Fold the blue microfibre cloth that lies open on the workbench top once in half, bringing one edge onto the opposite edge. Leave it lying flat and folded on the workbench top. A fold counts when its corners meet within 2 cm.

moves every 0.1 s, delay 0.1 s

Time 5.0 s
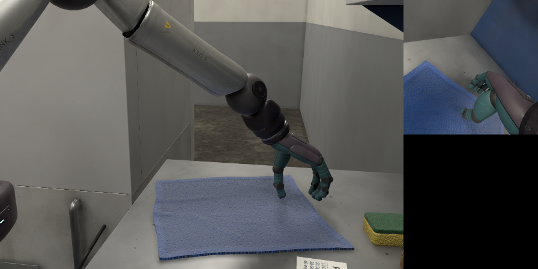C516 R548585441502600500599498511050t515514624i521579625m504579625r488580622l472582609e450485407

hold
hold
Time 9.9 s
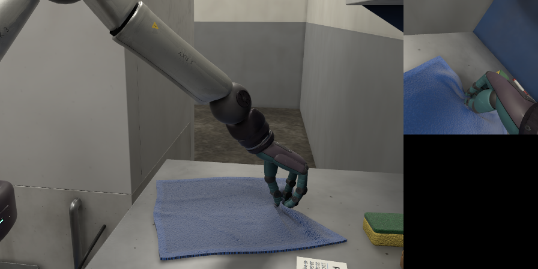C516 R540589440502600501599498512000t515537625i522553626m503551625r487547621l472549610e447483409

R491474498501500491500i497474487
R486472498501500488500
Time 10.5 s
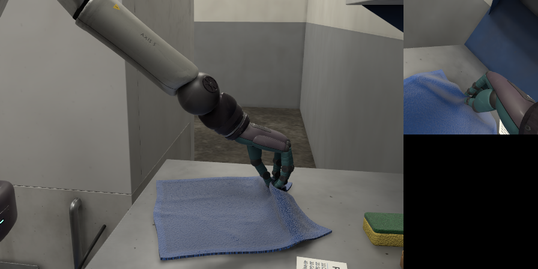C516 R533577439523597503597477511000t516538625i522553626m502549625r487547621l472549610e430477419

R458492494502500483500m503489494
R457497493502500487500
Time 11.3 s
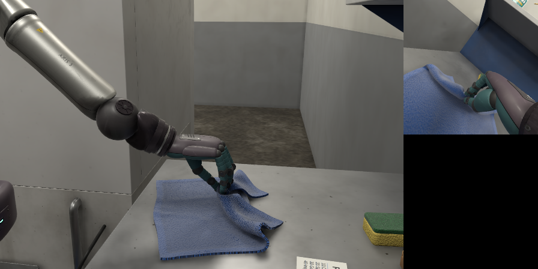C516 R507579435541591506590458511000t517539625i523553627m508551626r487547621l472549610e396488443

R477510497e480512508
R484507498e487507505
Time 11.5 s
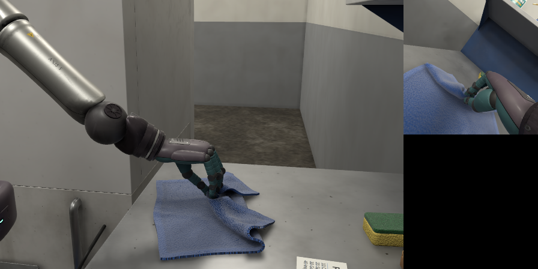C516 R502581435541591506590458511000t517539625i523553627m508551626r487547621l472549610e392490445

R491504498e493504503
Re498502501
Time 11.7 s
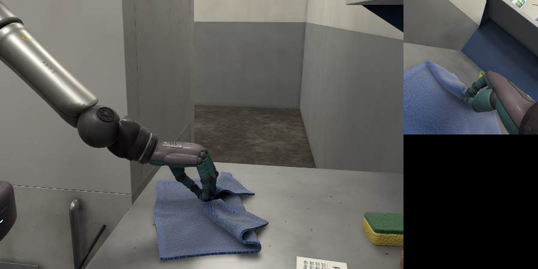C516 R499582434541591506590458511000t517539625i523553627m508551626r487547621l472549610e389492446

hold
hold
hold
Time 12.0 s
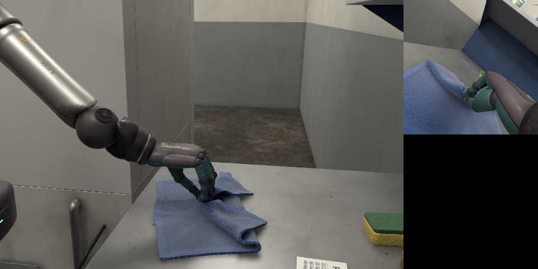C516 R499583434541591506590459511000t517539625i523553627m508551626r487547621l472549610e388492446

hold
hold
R500500499
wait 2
R500500499e504496497
Re510486491
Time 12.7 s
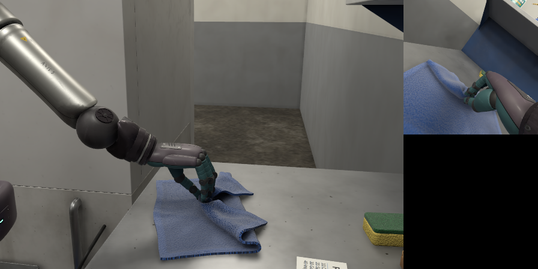C516 R499583434541591505590459511000t517539625i523553627m508551626r487547621l472549610e389492446

Re516478484
Re519474480
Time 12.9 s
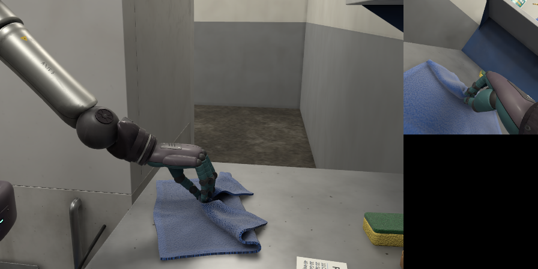C516 R499583434541591505590459511000t517539625i523553627m508551626r487547621l472549610e390490445

Re521474477
Re522475475
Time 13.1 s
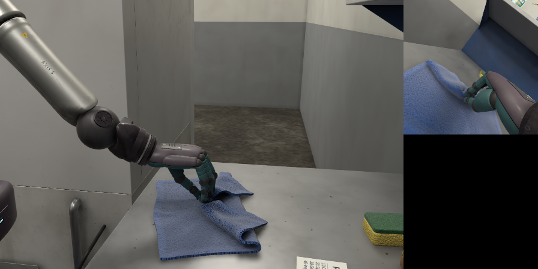C516 R499583434541591506590459510000t517539625i523553627m508551626r487547621l472549610e393486442

Re524476474
Re525477472
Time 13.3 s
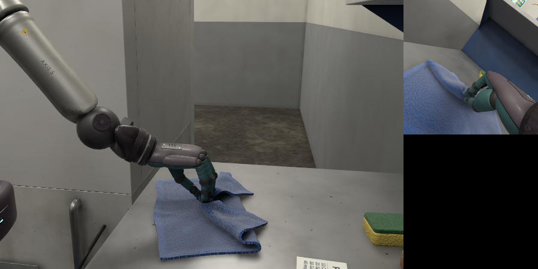C516 R499583434541591505590459511000t517539625i523553627m508551626r487547621l472549610e397481438

R497500499e522480474
R492501498500501499500e511488484
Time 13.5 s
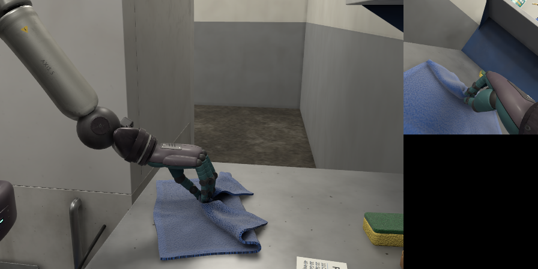C516 R499583434541591505590458510000t517539625i523553627m508551626r487547621l472549610e401477433

R487502497499501499500
R484503496
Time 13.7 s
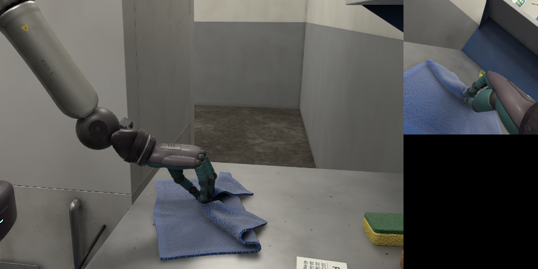C516 R499583434541591505590458510000t517539625i523553627m508551626r487547621l472549610e404474429

R485502497t503541478i495473487m497488493r500501501l500501500
R490501497t501526488i497487495m497496496r499508501l498507501
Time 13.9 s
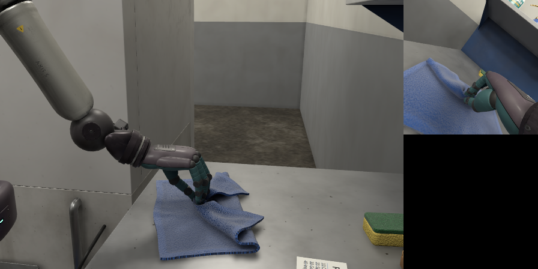C516 R496584434542591504590458510000t517539625i523553627m508551626r487547621l472549610e403474429

Rt499500497i498505498m498510499r499516501l499517501
Rt498486500i499513500m499515500r500518500l499520500
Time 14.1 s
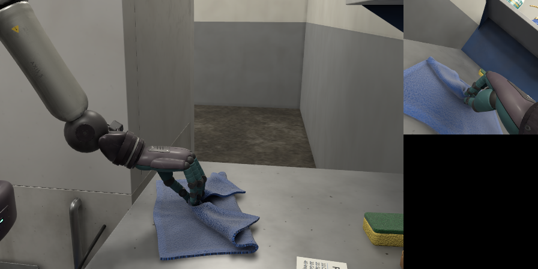C516 R494584433542591504590458510000t517539625i522554627m505551626r487548622l472550610e402474429

Rt499483500i499516498m499514499r500517500l501514499
Rt499482501i499515499m499515500r501509499l501506499
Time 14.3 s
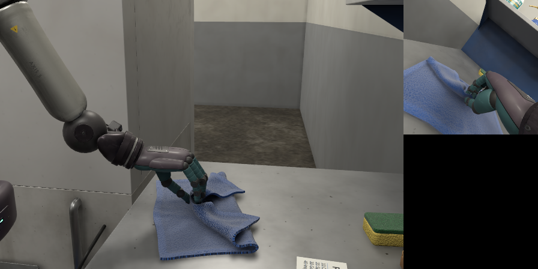C516 R494584433542591504590458510006t516537623i521559626m505559625r487560622l471563611e402474429

Rt500493500i500506499m500507500r501505500l501505499
Rt500499500m500503501
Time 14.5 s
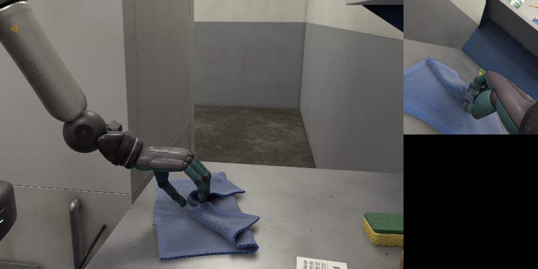C516 R494584433542591504590458510029t515524624i521570625m504567625r487569622l472569610e402474429

R500497499500500501500t500502500i500498500r500501500
R502488499500500505500m500499500
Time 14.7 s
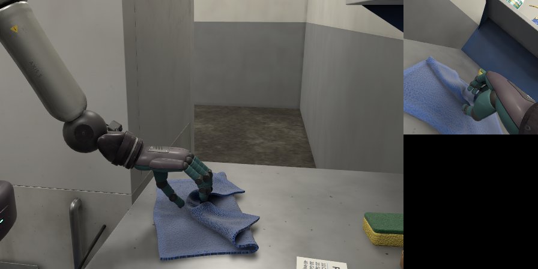C516 R494584433542591504590458510034t515522624i521571625m504571625r488570622l472572609e402474429

R505479500499500510500
R510476501499500515500
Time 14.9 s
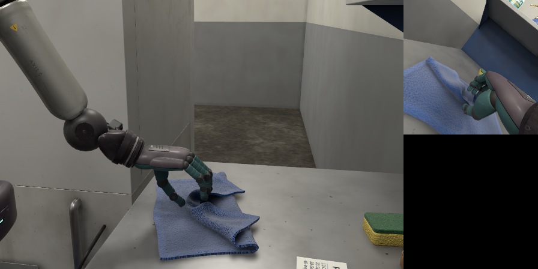C516 R494583433540591504591459510032t515523624i521570625m504570626r488570622l472573609e402473428

R517479502498500517500
R528486502498500517500
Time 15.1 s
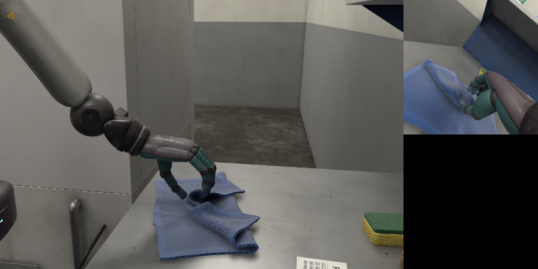C516 R495579433533594503594467510031t515524624i521570625m504570625r488570622l472573609e400469422

R532492502498500514500
R524496500499500509500
